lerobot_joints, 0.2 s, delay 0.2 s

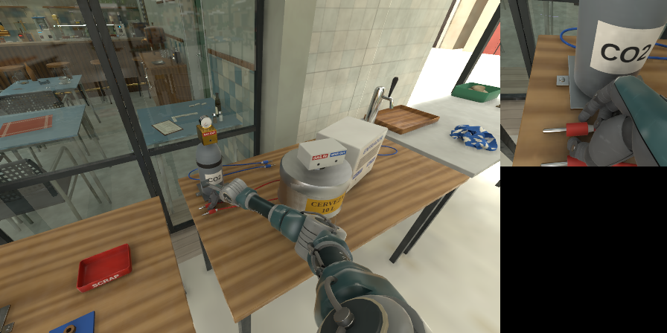R joints 35 44 -33 62 -137 37 -124, 686 -383 14, 32 38 -87, 77 -63 1, 12, tips 16 28 124, 16 66 125, 6 44 74, -10 40 66, -21 39 60. Torso joints 729. Base. Head -44 36. Camera 114 -65 667, 58 -56 -59, -70 -72 0
{"j1.pos": 34.6, "j2.pos": 43.7, "j3.pos": -33.2, "j4.pos": 62.3, "j5.pos": -137.4, "j6.pos": 36.6, "j7.pos": -123.7, "grip.pos": 13, "thumb_x.pos": 16.2, "thumb_y.pos": 27.6, "thumb_z.pos": 123.8, "index_x.pos": 15.5, "index_y.pos": 66.5, "index_z.pos": 125.3, "middle_x.pos": 6.2, "middle_y.pos": 43.6, "middle_z.pos": 74.2, "ring_x.pos": -9.7, "ring_y.pos": 40.1, "ring_z.pos": 65.8, "little_x.pos": -21.5, "little_y.pos": 39.0, "little_z.pos": 59.6, "t1.pos": 729.1, "forward.pos": 0.0, "left.pos": 0.0, "turn_left.pos": 0.0, "pan.pos": -44.1, "tilt.pos": 35.7}

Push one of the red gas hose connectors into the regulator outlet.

{"j1.pos": 33.9, "j2.pos": 43.4, "j3.pos": -31.4, "j4.pos": 63.4, "j5.pos": -138.3, "j6.pos": 38.0, "j7.pos": -123.9, "grip.pos": 14, "thumb_x.pos": 14.2, "thumb_y.pos": 26.6, "thumb_z.pos": 124.8, "index_x.pos": 15.3, "index_y.pos": 66.8, "index_z.pos": 125.3, "middle_x.pos": 6.1, "middle_y.pos": 43.5, "middle_z.pos": 74.2, "ring_x.pos": -9.7, "ring_y.pos": 40.2, "ring_z.pos": 65.8, "little_x.pos": -21.3, "little_y.pos": 39.0, "little_z.pos": 59.6, "t1.pos": 728.8, "forward.pos": 0.0, "left.pos": 0.0, "turn_left.pos": 0.0, "pan.pos": -44.1, "tilt.pos": 35.7}
